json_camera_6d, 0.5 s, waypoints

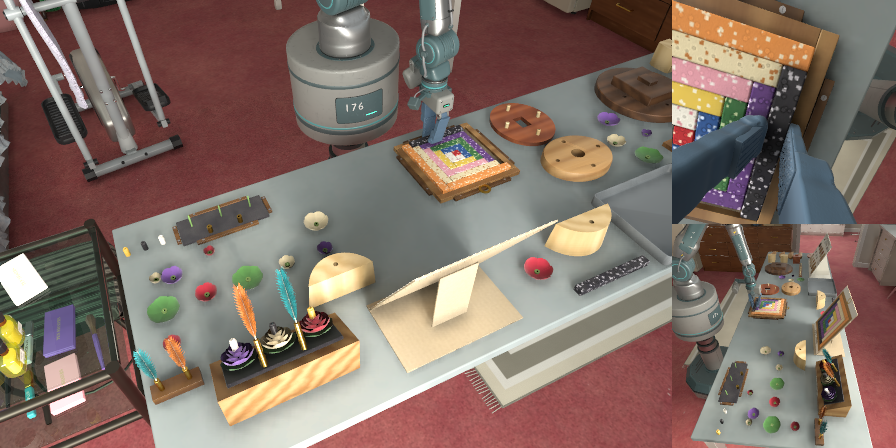R 250 -240 1353, 6 69 72, -42 -64 64, 17. Base. Camera 860, -5 -68 -73
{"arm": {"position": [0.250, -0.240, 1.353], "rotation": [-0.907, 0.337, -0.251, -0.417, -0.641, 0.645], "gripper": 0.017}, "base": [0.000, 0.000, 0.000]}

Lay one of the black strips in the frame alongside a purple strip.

{"arm": {"position": [0.251, -0.239, 1.352], "rotation": [-0.907, 0.339, -0.250, -0.417, -0.641, 0.645], "gripper": 0.032}, "base": [0.000, 0.000, 0.000]}
